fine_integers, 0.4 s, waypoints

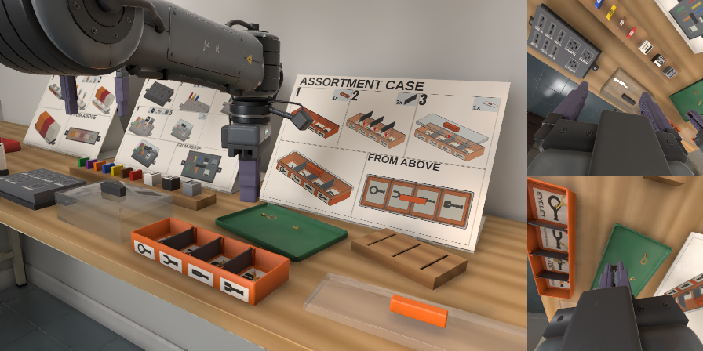R 423 -235 72, 1 0 -100, 98 22 1, 8. L 420 101 194, 0 0 -100, 34 -94 0, 94. Base. Camera -142 -516 281, 88 40 -27, 42 -91 2
42312,-23456,7230,19608,24483,123,827,41967,10050,19357,30943,5391,-3,9400,0,0,0

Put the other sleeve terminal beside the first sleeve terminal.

28477,-30596,7095,20613,23732,62,20,41903,10055,19355,30952,5368,27,9400,-8,-6,0
